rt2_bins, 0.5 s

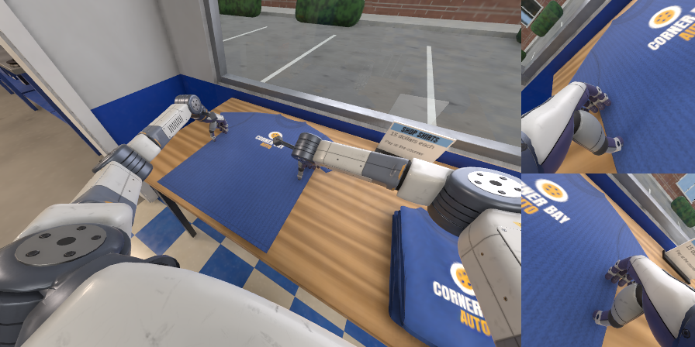R 613 63 21, 0 0 -100, 99 -15 0, 60, tips 15 9 125, 21 84 126, 4 85 125, -12 85 122, -27 87 109. L 678 498 21, 0 0 -100, -99 15 0, 60, tips 15 -9 124, 21 -84 125, 4 -84 125, -12 -85 122, -27 -87 109. Base. Head 24 49. Camera 121 32 531, 60 27 -75, 41 -91 0

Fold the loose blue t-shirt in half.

0 128 128 122 128 128 128 95 128 128 128 128 128 128 128 128 128 128 128 128 128 128 128 128 127 122 128 128 128 95 128 128 128 128 128 128 128 128 128 128 128 128 128 128 128 128 128 128 128 128
